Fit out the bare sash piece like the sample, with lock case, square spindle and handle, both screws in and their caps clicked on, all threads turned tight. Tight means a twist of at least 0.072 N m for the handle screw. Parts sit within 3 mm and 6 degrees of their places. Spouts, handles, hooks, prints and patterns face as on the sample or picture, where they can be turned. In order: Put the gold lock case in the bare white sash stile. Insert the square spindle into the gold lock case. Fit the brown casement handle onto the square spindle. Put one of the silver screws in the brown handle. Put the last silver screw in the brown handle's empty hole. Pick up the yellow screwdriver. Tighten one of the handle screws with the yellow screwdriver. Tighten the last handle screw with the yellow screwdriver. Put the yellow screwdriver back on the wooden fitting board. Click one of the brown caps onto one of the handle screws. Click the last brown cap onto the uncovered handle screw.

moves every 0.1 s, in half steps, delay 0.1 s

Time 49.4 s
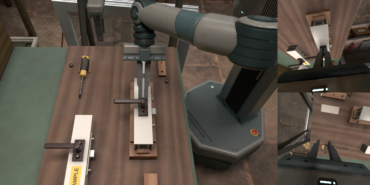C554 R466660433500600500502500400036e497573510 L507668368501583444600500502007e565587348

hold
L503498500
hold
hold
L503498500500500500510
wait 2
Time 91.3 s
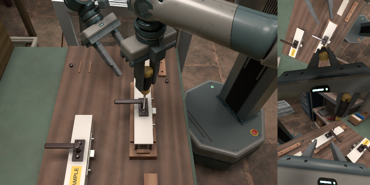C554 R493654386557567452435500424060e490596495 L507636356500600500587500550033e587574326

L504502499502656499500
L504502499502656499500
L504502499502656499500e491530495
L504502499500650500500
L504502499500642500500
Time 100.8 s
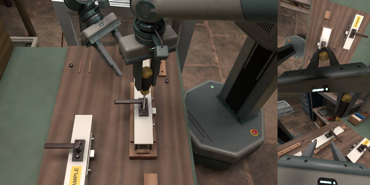C554 R493654386557567452435500424060e490596495 L507636356500600500408500460033e590555338

L503504500500576500500
L503504500500616500500
L503504500500640500500
L503504500503654500500
L503504500503662500500
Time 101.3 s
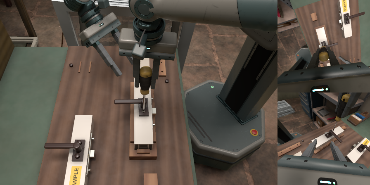C554 R493654386557567452435500424060e490596495 L507636356500600499402500520033e589559335

L503504500503664500500
L504504502501664502500e491542476
L504504502501664502500
L504504502501662502500
L504504502500660500500
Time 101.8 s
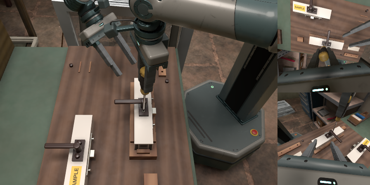C554 R493654386557567452435500424060e490596495 L507636356500600499476500597033e588567329

L503504500502658499500
L503504500502658499500e490538487
L504504499503656500500
L504504499503656500500
L506504501503656500500
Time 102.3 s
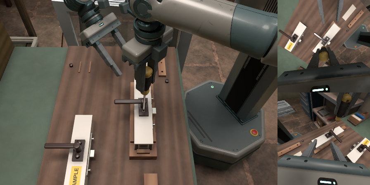C554 R493654386557567452435500424060e490596495 L507636356500600500574500567033e587573326

L503504500502656499500
L503504500500656500500e491530495
L503502500500656500500
L504502499502656499500
L504502499502650499500
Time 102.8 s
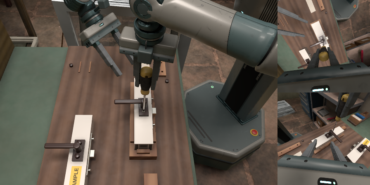C554 R493654386557567452435500424060e490596495 L507636356500600499594500467033e586579325

L504502499502642499500
L504502499502614499500
L503498500500572500500
L503496500
L503492500
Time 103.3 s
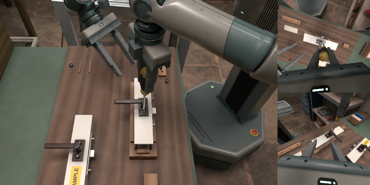C554 R493654386557567452435500424060e490596495 L507636356500600500543500410033e585583324

L503490500
L504488502
L504490502500482500500e499490506
L504492502500446500500
L503494500500406500500e506466511
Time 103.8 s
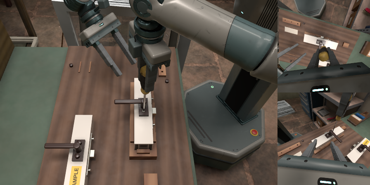C554 R493654386557567452435500424060e490596496 L507635356500600500544500410033e585583324

L503496500500376500500e507460512
L503496500501360502500
L502496503501352502500e504468512
L502498503500348500500
L501498502500346500500
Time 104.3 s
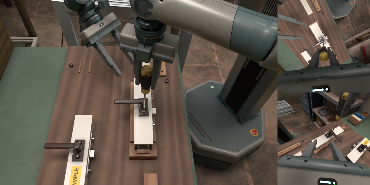C554 R493654386557567452435500424060e490596495 L507635356500600500597500477033e587575325

L501498502500348500500e500474516
L501496502500354500500
L501496502500360500500
L503496500500358500500
L503496500500350500500
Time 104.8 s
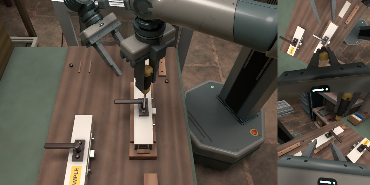C554 R493654386557567452435500424060e490596495 L507635356500600500570499571033e588570328

L503498500500344500500
L502498499500340500500
L500498500498340501500
L502496499498340501500
L501496502500340500500
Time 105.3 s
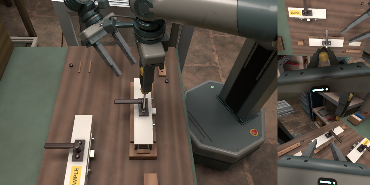C554 R493654386557567452435500424060e490596495 L507635356500600500469500595033e589564331

L503496500500340500500e497466531
L502496499500338500500
L503496498500340500500
L504496499500348500500e494478525
L504498499500362500500e493496511
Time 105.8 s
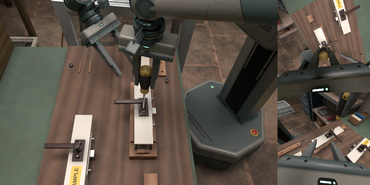C554 R493654386557567452435500424060e490596495 L507635356500600500401500514033e590556336

L503506500500400500500
L503512500500442500500
L503514500
hold
hold
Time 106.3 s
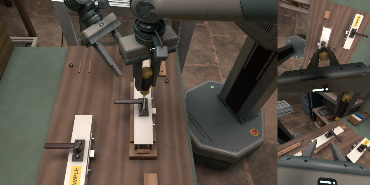C554 R493654386557567452435500424060e490596495 L507636356500600500408500460033e590555337

hold
L503504500502538499500
L503504500502576499500
L503504500500618500500
L503504500500640500500
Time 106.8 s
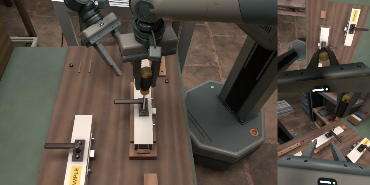C554 R493654386557567452435500424060e490596495 L507636356500600500402500482033e590557337

L503504500503654500500
L503504500503660500500
L503504500503662500500
L504504502503664500500e490544478
L504504502501664502500
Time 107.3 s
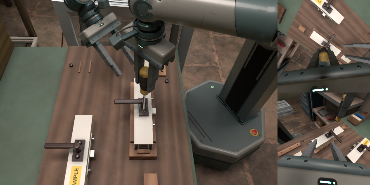C554 R493654386557567452435500424060e490596495 L507637356500600500436500577033e589565331

L504504502501664502500
L504504502501662502500
L503504500502658499500
L503504500502656499500e490540487
L503504500502656499500
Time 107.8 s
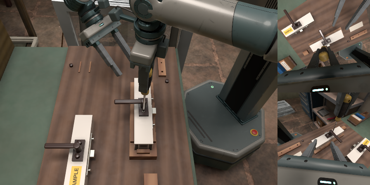C554 R493654386557567452435500424060e490596495 L507637356500600499540501592033e588571327

L506504501503656500500
L506504501503656500500
L504504499502656499500e491532492
L503498500500476500500
hold
